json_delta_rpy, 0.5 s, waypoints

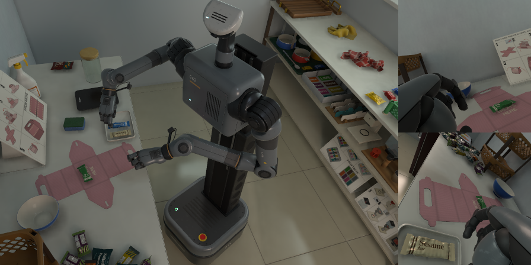R 317 -421 77, 1 -1 -100, 76 65 0, 25, tips 17 17 107, 27 75 109, 6 44 75, -13 41 66. L 391 -97 143, 30 -48 -82, -90 15 -42, 13, tips 18 -26 107, 26 -67 109, 6 -44 75, -13 -41 67. Base. Camera 801 630 1209, -50 -47 -73, -74 67 7

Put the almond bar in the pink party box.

{"right": {"position": {"x": -42.4, "y": -23.7, "z": -9.6}, "rotation": {"roll": 0.3, "pitch": 0.6, "yaw": 10.6}, "thumb": {"thumb_x": 0.1, "thumb_y": -0.1, "thumb_z": 0.0}, "index": {"index_x": -0.2, "index_y": 0.1, "index_z": -0.1}, "ring": {"ring_x": 0.0, "ring_y": 0.0, "ring_z": 0.1}}, "left": {"position": {"x": 0.1, "y": 0.4, "z": -0.1}, "thumb": {"thumb_x": -0.1, "thumb_y": 0.1, "thumb_z": 0.0}, "index": {"index_x": -0.1, "index_y": 0.4, "index_z": 0.0}, "middle": {"middle_x": 0.0, "middle_y": 0.0, "middle_z": 0.1}, "ring": {"ring_x": 0.2, "ring_y": 0.5, "ring_z": 0.1}}}
